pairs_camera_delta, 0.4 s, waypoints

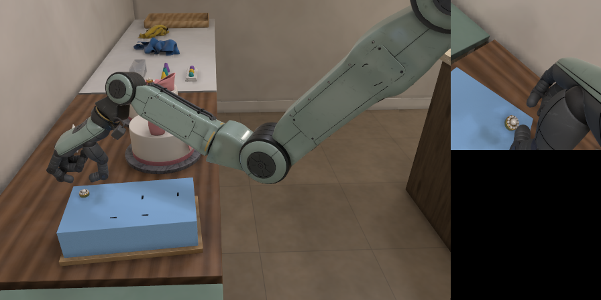R -344 76 928, -4 86 51, -99 3 -12, 19, tips 22 29 129, 23 82 130, 8 53 89, -13 49 79. Base. Camera 1523, -1 -86 -51

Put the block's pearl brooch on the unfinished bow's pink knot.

position x=-2 y=+7 z=+0 rotation rx=-0.2 ry=-0.2 rz=+0.2 grip=+1 thumb thumb_x=+0 thumb_y=+1 thumb_z=+0 index index_x=-1 index_y=+0 index_z=+0 middle middle_x=+1 middle_y=+0 middle_z=+0 ring ring_x=+0 ring_y=+0 ring_z=+1 | base forward=+0 left=+0 turn_left=+0.0
